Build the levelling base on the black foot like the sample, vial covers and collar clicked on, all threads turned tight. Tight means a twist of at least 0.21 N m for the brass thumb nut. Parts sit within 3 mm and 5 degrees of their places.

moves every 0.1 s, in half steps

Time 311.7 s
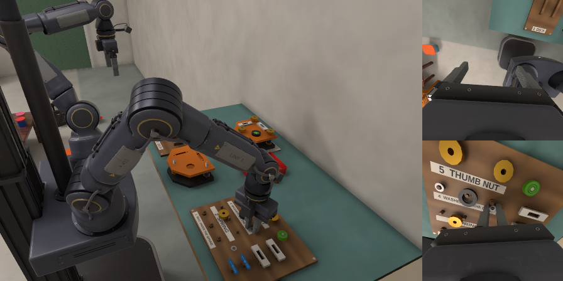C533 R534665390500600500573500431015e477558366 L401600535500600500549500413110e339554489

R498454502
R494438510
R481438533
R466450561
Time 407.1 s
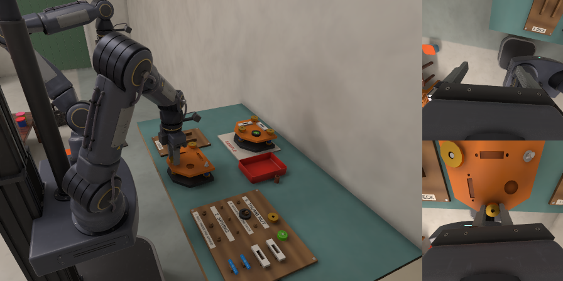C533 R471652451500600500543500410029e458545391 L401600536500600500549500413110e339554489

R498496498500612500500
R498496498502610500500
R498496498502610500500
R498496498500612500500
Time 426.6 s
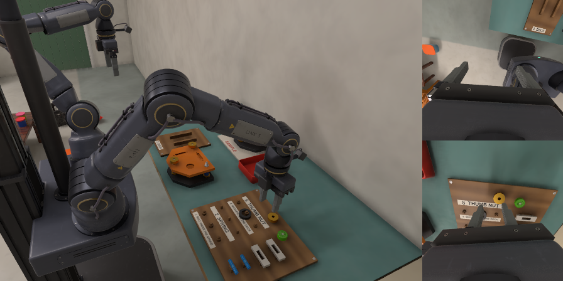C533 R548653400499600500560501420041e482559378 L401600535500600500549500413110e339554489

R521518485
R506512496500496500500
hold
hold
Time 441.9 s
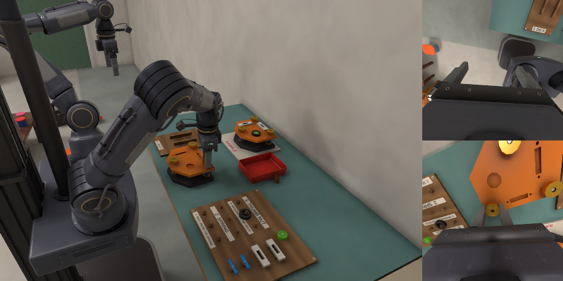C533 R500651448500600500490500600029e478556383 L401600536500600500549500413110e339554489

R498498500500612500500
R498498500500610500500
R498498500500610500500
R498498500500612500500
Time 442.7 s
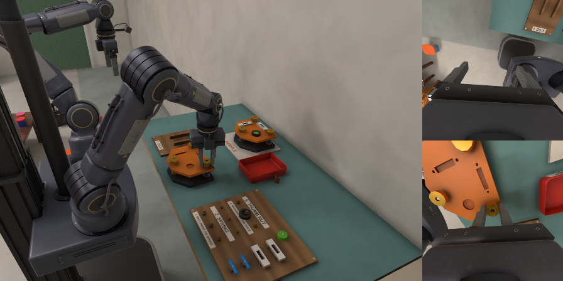C533 R500651448499600500599501511029e471551389 L401600536500600500549500413110e339554489

R500498500500614500500
R500498500500614500500
R500498500500610500500
R500498500500612500500
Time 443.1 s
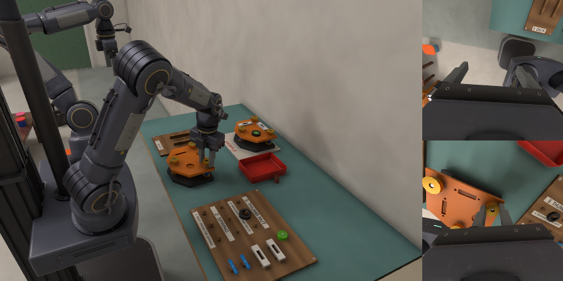C533 R500651448500600500578500437029e467549392 L401600536500600500549500413110e339554489

R500498500500610500500
R500498500500612500500
R500498500500612500500
R500498500500610500500
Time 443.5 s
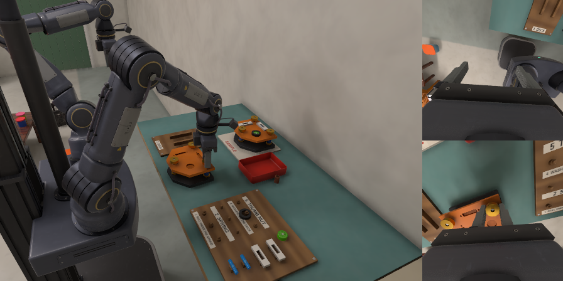C533 R500651448500600500510500400029e463547396 L401600536500600500549500413110e339554489

R500498500500610500500
R500496500500612500500
R500496500500610500500
R500496500500610500500
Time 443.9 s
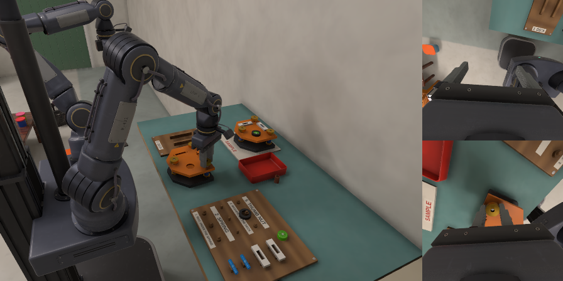C533 R500651448500600500437500422029e459546400 L401600536500600500549500413110e339554489

R500496500500612500500
R500496500500612500500e481498517
R500496498500610500500
R500496498500604500510
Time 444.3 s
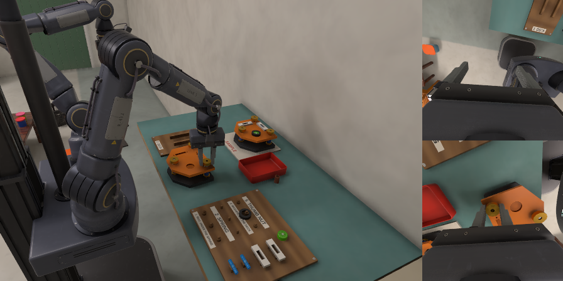C533 R500652448500600500401500490029e455546404 L401600536500600500549500413110e339554489

R500496498500566500508
R500496498500528500500
hold
R498500498500492500500
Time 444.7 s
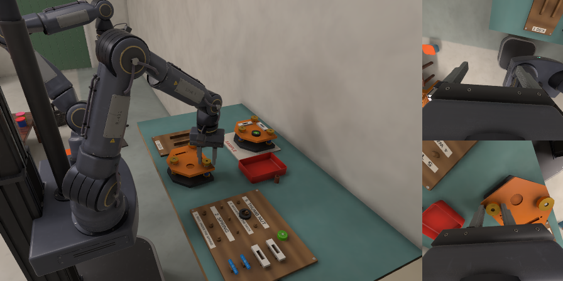C533 R500651448500600500401500511037e454545406 L401600536500600500549500413110e339554489

R498500498500456500500
R498500498500416500500
R500500498500392500500
R500500498500388500500
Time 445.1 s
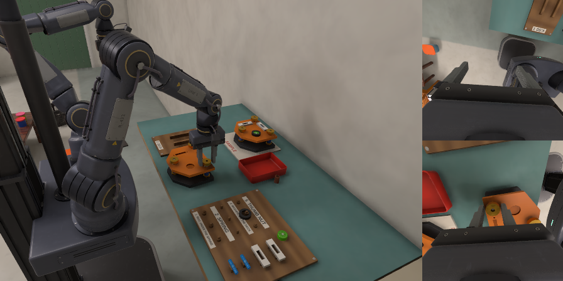C533 R500651449500600500411500454037e457546403 L401600536500600500549500413110e339554489

R500498498500390500500
R498498498500390500500
R498498498500388500500
R498500498500390500500
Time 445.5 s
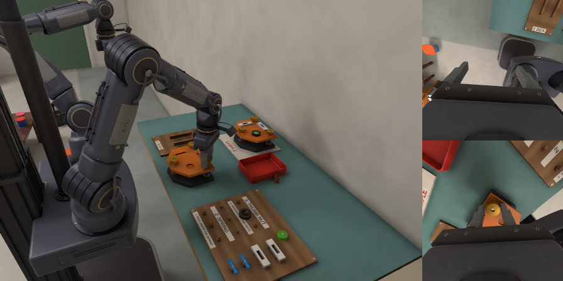C533 R500651448500600500471500404037e461547398 L401600536500600500549500413110e339554489

R498500498500390500500
R498500498500390500500
R500498498500390500500
R500498498500388500500
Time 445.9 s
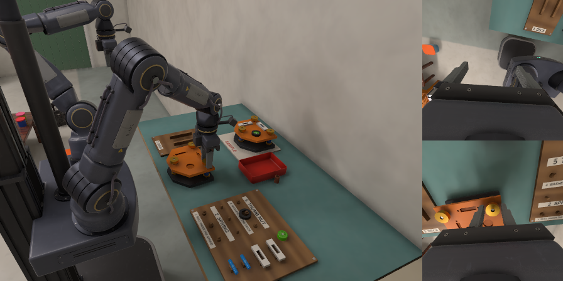C533 R500651448500600500545500411037e465548394 L401600536500600500549500413110e339554489

R500498500500388500500
R498500498500388500500
R498500498500388500500
R498500498500388500500
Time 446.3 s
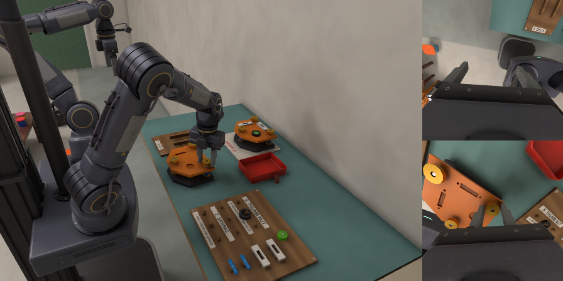C533 R500651448500600500595500470037e468550391 L401600536500600500549500413110e339554489

R500498498500388500500
R500498498500388500500
R500500498500388500500
R498500500500390500500
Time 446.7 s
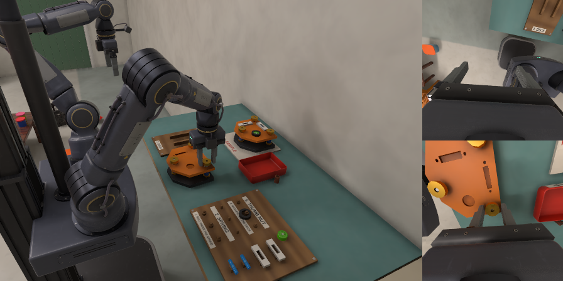C533 R500651448500600500589500546037e472552388 L401600536500600500549500413110e339554489

R498500500500388500500
R498498498500388500500
R500500498500390500500
R500500498500390500500
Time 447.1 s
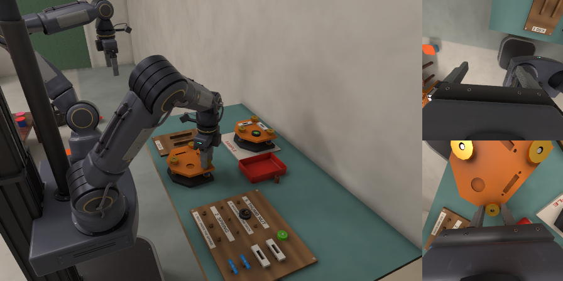C533 R500651448500600499530501596037e476554385 L401600536500600500549500413110e339554489

R500500498500390500500
R498498498500390500500
R498498500500388500500
R498498500500394500500
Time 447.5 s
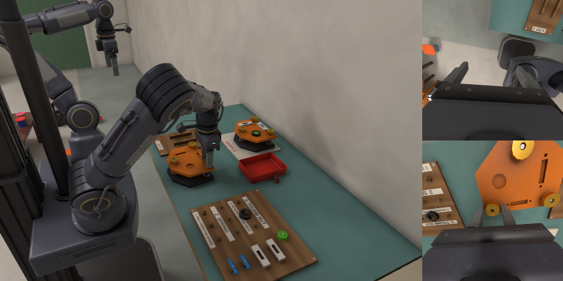C533 R500651448500600499454501589037e479557382 L401600536500600500549500413110e339554489

R500500498500434500500
R498500498500472500500
hold
R498498500500500500489
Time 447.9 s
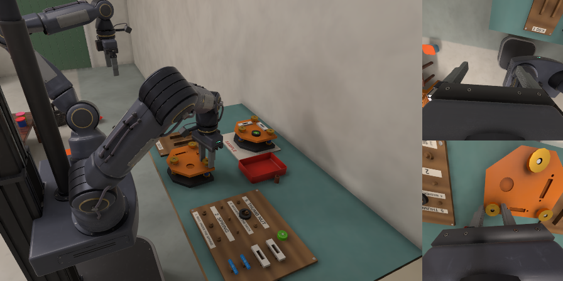C533 R500651448500600499436501577037e481558381 L401600536500600500549500413110e339554489

hold
hold
hold
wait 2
R498500498502500500495
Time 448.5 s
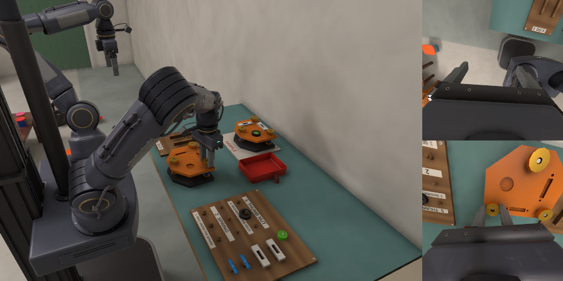C533 R500651448500600499437501577030e481558381 L401600536500600500549500413110e339554489

R498500498502508500500
R498500498500544500500
R498500498500584500500
R498500498500606500500
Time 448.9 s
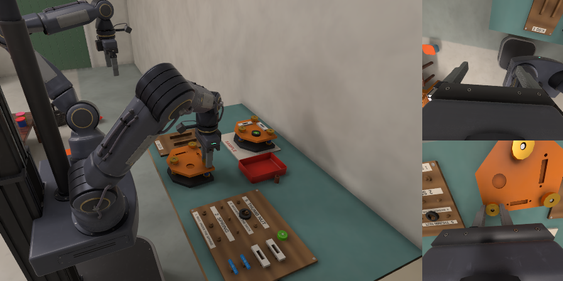C533 R500651448500600500471500596029e479557382 L401600536500600500549500413110e339554489

R498500498500610500500
R498500500500612500500
R498498500500612500500
R498498500500610500500
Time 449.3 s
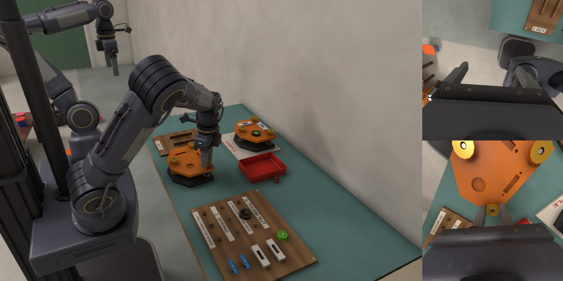C533 R500651448500600500547500588029e475554385 L401600536500600500549500413110e339554489

R498498500500612500500
R498498500500610500500
R498498500500610500500
R498498500500612500500
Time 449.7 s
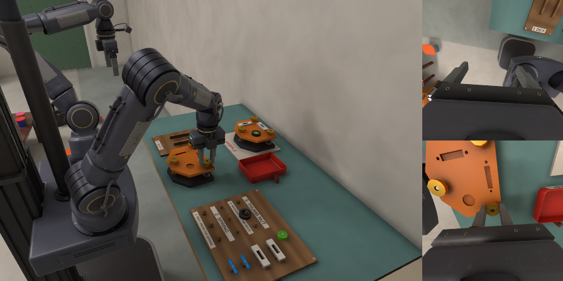C533 R500651448500600500596500529029e472552388 L401600536500600500549500413110e339554489

R500498500500612500500
R500498500500612500500
R500498500500612500500
R500498500500610500500
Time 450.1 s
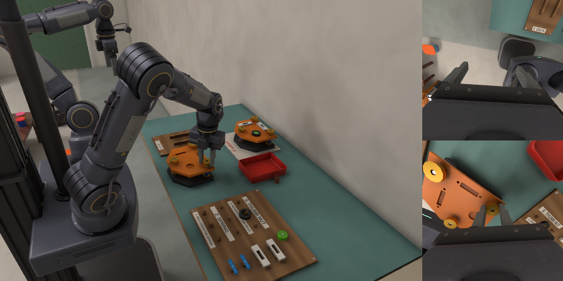C533 R500651448499600500588501453029e468550391 L401600536500600500549500413110e339554489

R500498500500612500500
R500498500500612500500
R500498500500610498500
R500498500500610498500
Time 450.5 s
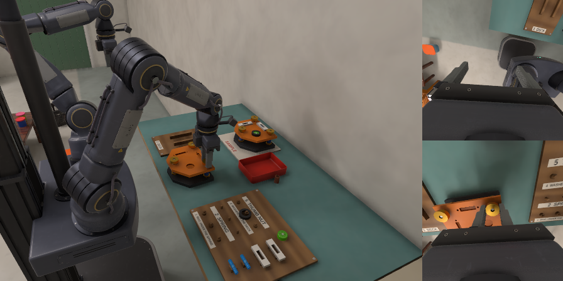C533 R500651448500600500530500404029e465548395 L401600536500600500549500413110e339554489

R500498500500612500500
R500498500500612500500
R500498500500610500500
R500498500500612500500
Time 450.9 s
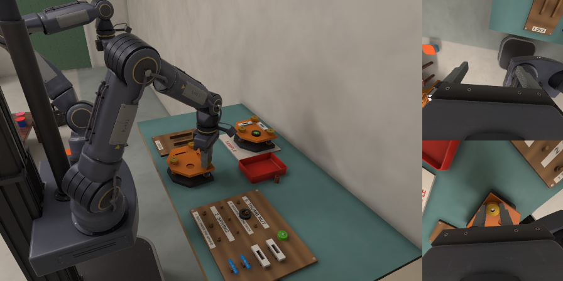C533 R500651448500600500453500412029e461547398 L401600536500600500549500413110e339554489

R500498500500610500500
R500498500500610500500
R500498500500612500500
R500498500500612500500
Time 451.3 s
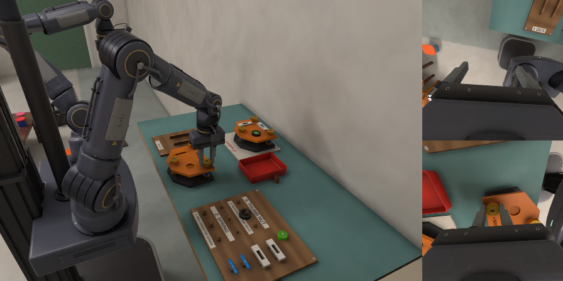C533 R500651448500600500404500471029e456546403 L401600536500600500549500413110e339554489

R500498500500604500510
R500498498500568500508
hold
R500496498500504500500
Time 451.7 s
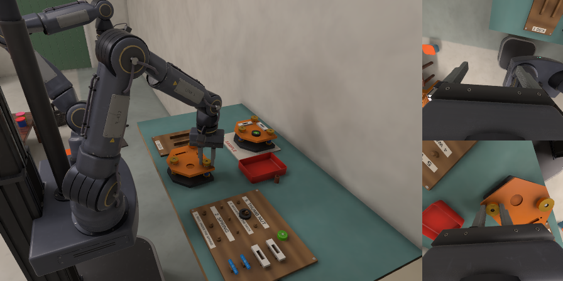C533 R500651448500600500401500510032e453545407 L401600536500600500549500413110e339554489

hold
hold
R498500498500492500500
R498500498500456500500
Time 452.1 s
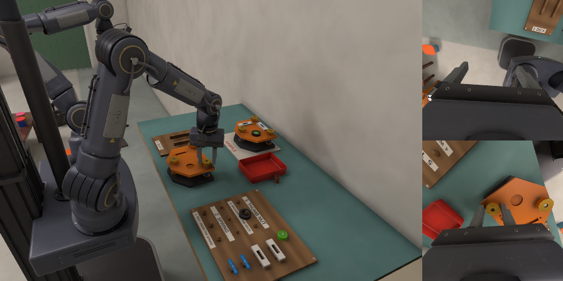C533 R500651448500600500400500506037e453545406 L401600536500600500549500413110e339554489

R498500498500416500500
R500500498500394500500
R500500498500392500500
R500498498500390500500
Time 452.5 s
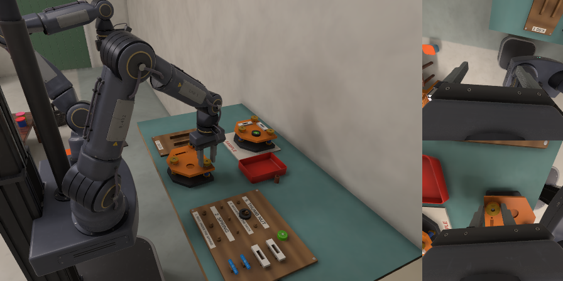C533 R500651448500600500421500438037e457546402 L401600536500600500549500413110e339554489

R498498498500388500500
R498500498500388500500
R498500498500388500500
R500500498500388500500
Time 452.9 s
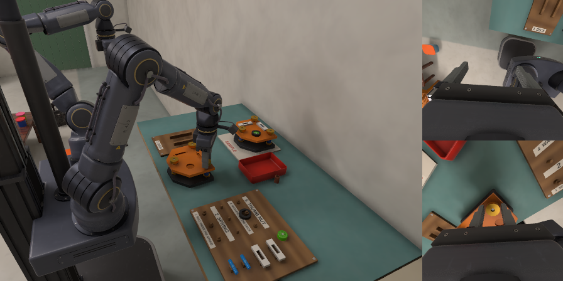C533 R500651448500600500489500401037e462547398 L401600536500600500549500413110e339554489

R500498498502388500500
R500498500502388500500
R498498498500390500500
R498500498500388500500
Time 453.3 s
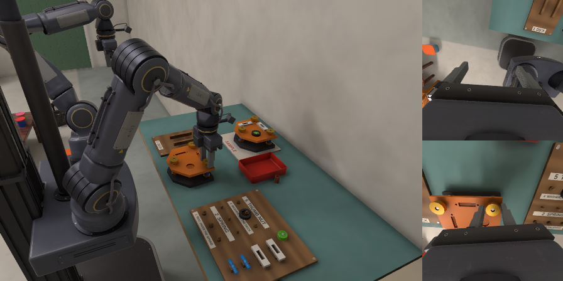C533 R500651448499600500563501422037e465548394 L401600536500600500549500413110e339554489

R498500498500390500500
R500500498500390500500
R500498500500390500500
R498498498500388500500
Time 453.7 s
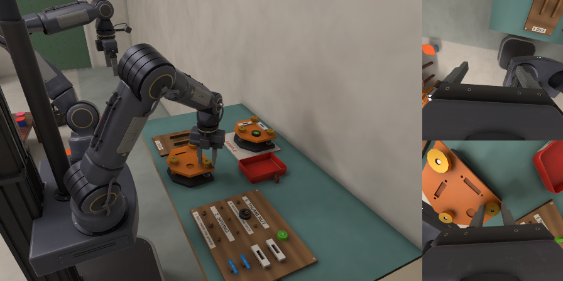C533 R500651448499600500598501479037e469550390 L401600536500600500549500413110e339554489

R498498498500388500500
R500500498500390500500
R500500500500390500500
R498500498500388500500
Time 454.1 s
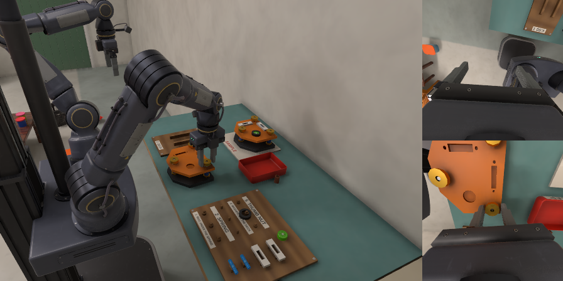C533 R500651448499600499578501563037e473552388 L401600536500600500549500413110e339554489

R498500498502388500500
R498500498502390500500
R500498498500390500500
R500498498500388498500
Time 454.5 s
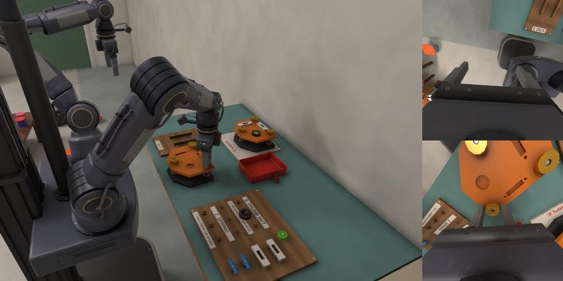C533 R500651448500600499511501599037e476555384 L401600536500600500549500413110e339554489

R500498500500388500500
R498500500500390500500
R498500500500396500500e523518483
R498500498500430500500
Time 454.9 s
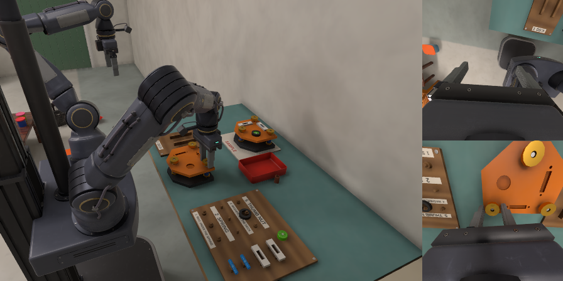C533 R500651449500600499441501580037e480558381 L401600536500600500549500413110e339554489

hold
hold
R498498498500500500489
hold
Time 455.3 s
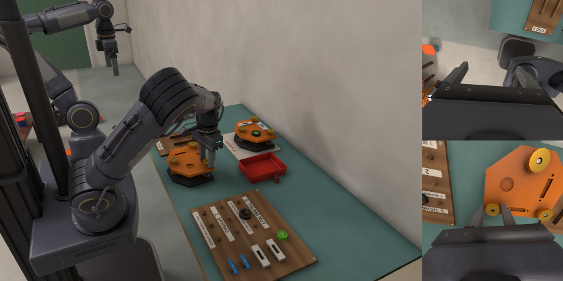C533 R500651448500600499437501577036e481558381 L401600536500600500549500413110e339554489

hold
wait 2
R500500498500502500496
hold
hold
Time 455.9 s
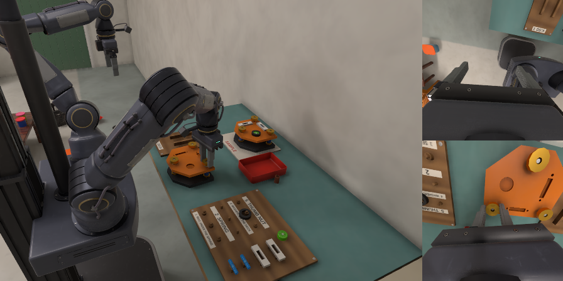C533 R500651448500600499437501578029e481558381 L401600536500600500549500413110e339554489

R500500498500544500500
R500500498500586500500
R500500498500610500500
R500500500500612500500
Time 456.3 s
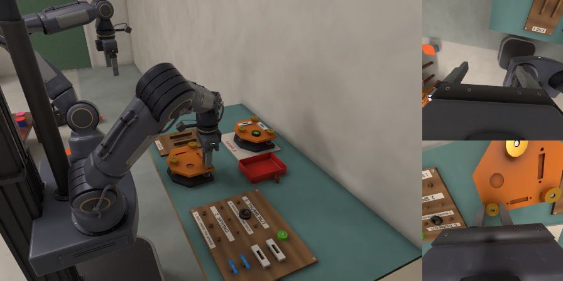C533 R500651448500600499480501598029e479556382 L401600536500600500549500413110e339554489

R498500500500612498500
R498500500500612498500
R498498500500610500500
R498498500500612500500
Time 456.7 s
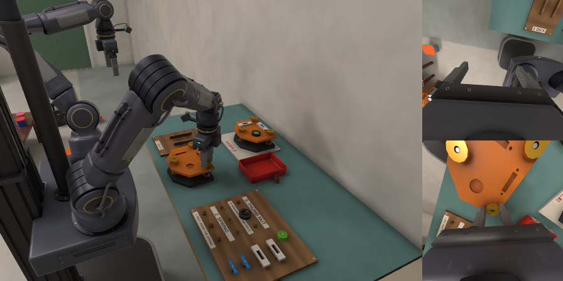C533 R500651448500600499555501583029e475553386 L401600536500600500549500413110e339554489

R498498500500612500500
R500498500500612500500
R500498500500610500500
R500498500500610500500
